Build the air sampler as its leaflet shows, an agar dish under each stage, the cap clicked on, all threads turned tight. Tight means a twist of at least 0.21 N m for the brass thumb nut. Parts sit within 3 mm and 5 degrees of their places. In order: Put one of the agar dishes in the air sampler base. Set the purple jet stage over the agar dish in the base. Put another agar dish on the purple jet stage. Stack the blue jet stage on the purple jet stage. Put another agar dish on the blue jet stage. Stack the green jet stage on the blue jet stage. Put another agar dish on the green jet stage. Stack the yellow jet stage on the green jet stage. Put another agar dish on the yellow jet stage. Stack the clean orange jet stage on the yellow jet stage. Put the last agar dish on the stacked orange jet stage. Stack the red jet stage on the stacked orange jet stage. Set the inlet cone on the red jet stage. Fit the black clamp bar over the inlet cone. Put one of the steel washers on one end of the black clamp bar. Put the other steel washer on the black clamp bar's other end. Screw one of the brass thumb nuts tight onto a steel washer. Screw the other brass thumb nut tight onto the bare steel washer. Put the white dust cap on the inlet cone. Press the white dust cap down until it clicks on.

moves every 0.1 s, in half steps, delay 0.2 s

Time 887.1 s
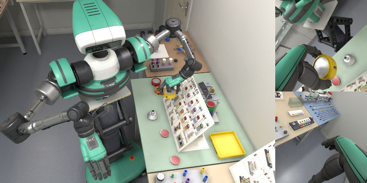C546 R469697346499600501550501413096t515488623i521606624m504606625r487607622l472604602e383688377 L551730470500599487600500503068t516493625i524410626m506410625r490457556l478458551e556676553

hold
hold
L500498500
hold
hold
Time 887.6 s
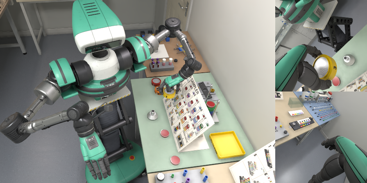C546 R469697347499600501550501413096t515488623i521606624m504606625r487607622l472604602e383688377 L551730470500599486600500503068t516493625i523410626m506410625r490457556l478458551e556676553

L500496500
L506478501
L516460502500498500500
L541452506500492500500t499486499
L566452513500488500500
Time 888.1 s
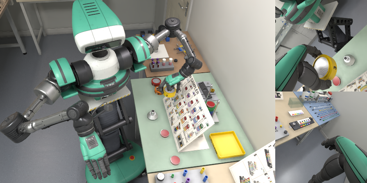C546 R469696347499600501550501413096t515488623i521606624m504606625r487607622l472604602e383688377 L552727471501599486600500503068t516493625i523410626m506410625r490457556l478458551e556676553

L587460518500486500500
L600474518500484500500
L604484518502484500500
L606492517502484498500
L608498519502482498500
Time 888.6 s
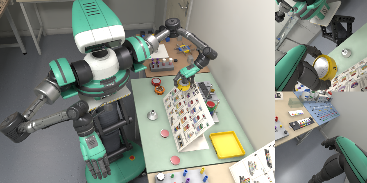C546 R469696347499600501550501413096t515488623i521606624m504606625r487607622l472604602e382688377 L573717475502599486599501515068t515493624i523410626m506410625r490457556l478458551e557676553

L606504519500482498500
L604514519500484498500
L602526518502484498500
L597542516502484498500
L589558516502486498500
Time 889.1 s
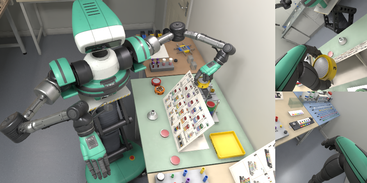C546 R469696347499600501550501413096t515488623i521606624m504606625r487607622l472604602e382688377 L598717480503599486596501529068t514493624i523410626m506410625r490457556l478458551e563678546

L575576514502488498500
L558588510502490498500
L542598508502494498500
L527604504500496498500
L512598502
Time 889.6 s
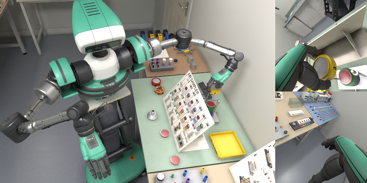C546 R469696347499600501550501413096t515488623i521606624m504606625r487607622l472604602e382688377 L621737484505599487591501541068t514493624i523410626m506410625r490457556l478458551e570684535

L505586503
L500568502
L500548500
L500524500
hold
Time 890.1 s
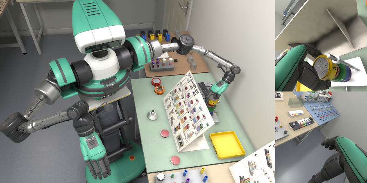C546 R469696347499600501550501413096t515488623i521606624m504606625r487607622l472604602e383688377 L624758485505599487591501542068t514493624i523410626m506410625r490457556l478458551e573690529

hold
hold
Lt502485499i500507500m500508499
L500500500
L500512500
L500524500
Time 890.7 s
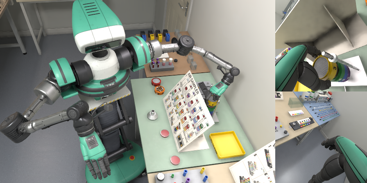C546 R469696347499600501550501413096t515488623i521606624m504606625r487607622l472604602e383688377 L624762485506599487591500542068t515493624i524410626m506410625r490457556l478458551e573691528

L500530500
L500528500
L498520500
L500510500
L500504500
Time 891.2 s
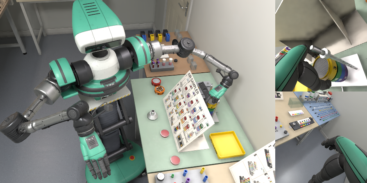C546 R469696347499600501550501413096t515488623i521606624m504606625r487607622l472604602e383688377 L624768484506599487591500542068t516493624i524410626m506411625r490457556l478458551e574693526

L502502502
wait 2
Lt500486499m500507499
hold
L500500500t500489500i499505501m500505500
Lt500496500i500502500m500502500
L500498500t500501500i500499500m500499500
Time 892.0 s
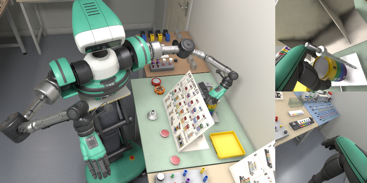C546 R469696347499600501550501413096t515488623i521606624m504606625r487607622l472604602e383688377 L625770485506599487591500542068t515493624i524410626m506410625r490457556l478458551e574694525

L500496500t500501500i500499500m500499500
L500492500t500502500i500498500m500498500
L500474500t500502500i500498500m500498500
L500452500t500507500i500495500m500495500r500501501l500501501
L498426500t500506500m500497500r500503503
L498408498i499499500r500502506l500501504
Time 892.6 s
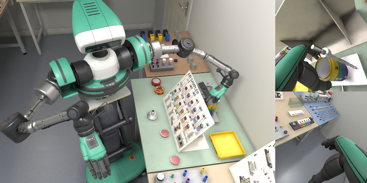C546 R469696347499600501550501413096t515488623i521606624m504606625r487607622l472604602e383688377 L625766485506599487591500542075t515496624i524407626m506407625r490457556l478458551e574693526

L497398496500498500500l501503505
L495392493500496500500r500500503l501502505
L488392484500494500500r500500502l501501504
L480396473500490500500r500500502
L468406458500484502500r500500502
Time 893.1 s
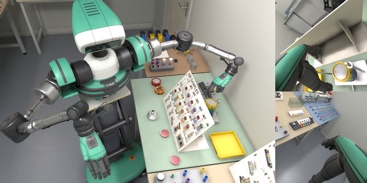C546 R469696347499600501550501413096t515488623i521606624m504606625r487607622l472604602e383688377 L624740483507599487590500544082t515502624i524404626m506405625r490460562l478461557e572686532

L458418443500478502500r500500502l500500501
L448438431500472500500r500500502l500500501e491494521
L440458420500468500500
L433478415498466502500
L431492413498464502500
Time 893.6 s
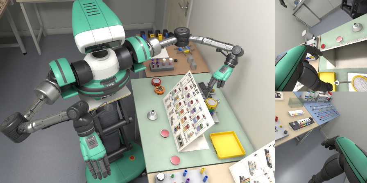C546 R469696347499600501550501413096t515488623i521606624m504606625r487607622l472604602e383689377 L615719471509599489581499558082t515502624i523404626m506405625r490460565l479461559e569682538

L431504411498464500500
L433510411498464500500
L433514411498464500500
L433520411498464500500
L433526411500464500500
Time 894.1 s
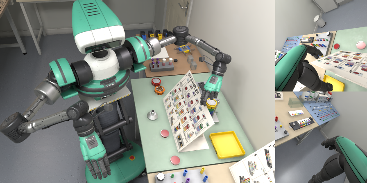C546 R469696347499600501550501413096t515488623i521606624m504606625r487607622l472604602e383689377 L597717448512599493558499581082t515502624i523404626m506405625r490460566l479461559e568681540

L435532412500466500500
L437540414498466500500
L438550418498468500500
L441560424498470498500e522530440
L445568427498472498500e519530433
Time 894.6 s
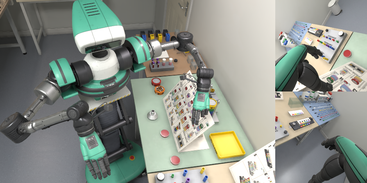C546 R469696347499600501550501413096t515488623i521606624m504606625r487607622l472604602e383689377 L578725422513599497525499597082t515502624i523404626m506405625r490460566l479461559e573686530

L450576434500474500500
L455586442500476500500
L463596451500480498500
L470602460500484498500
L475608469500488500500
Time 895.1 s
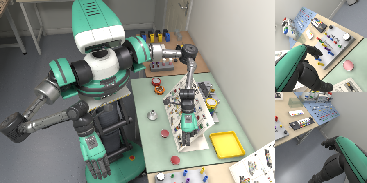C546 R469697347499600501550501413096t515488623i521606624m504606625r487607622l472604602e383688377 L565745404513599500501500600082t515502624i523404626m506405625r490460566l479461559e577695513

L480610477500490500500
L488606486500494498500
L493596493500496498500
L498576498e492524487
L498556500
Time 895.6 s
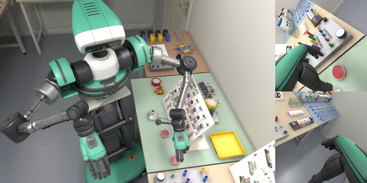C546 R469696347499600501550501413096t515488623i521606624m504606625r487607622l472604602e383688377 L560772397514599502492499600082t515502624i523404626m506405625r490460566l479461559e575708502

L500528500
hold
hold
hold
L503528504t500494500i500503500m500505500
L507552503
